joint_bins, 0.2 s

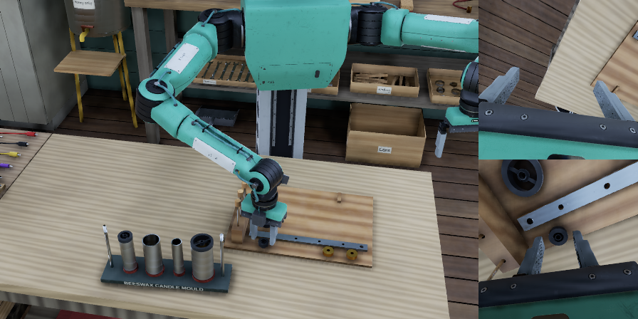R joints 85 29 -102 81 88 -75 -98, 661 -157 822, -1 0 -100, 49 87 0, 43. L joints 101 54 -92 91 97 -97 37, 622 356 1048, 0 0 -100, 0 -100 0, 110. Torso joints 602. Camera 1808 -307 1923, -81 6 -59, 8 100 -1

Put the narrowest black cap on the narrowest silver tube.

126 128 127 128 125 131 131 99 128 128 128 128 128 128 128 255 128
